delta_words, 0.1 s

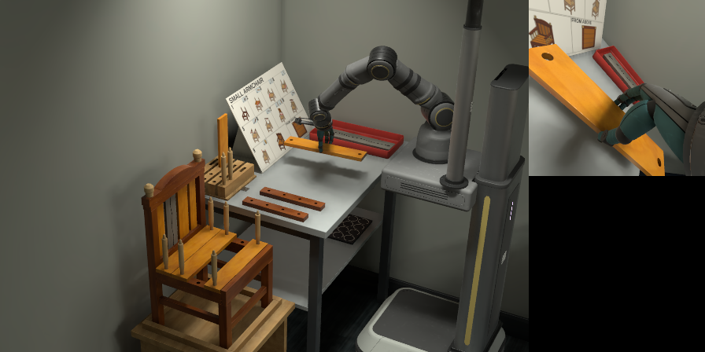R 218 1375 2786, 0 100 0, 44 0 90, 53, tips 13 7 105, 18 72 106, 4 73 105. Base. Camera 1782, 0 47 88, 100 0 0

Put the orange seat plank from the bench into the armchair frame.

R right 12 up 22 away 13 ccw 13 tipright 1 close 15t501522497i500485499m500492499 B500500500
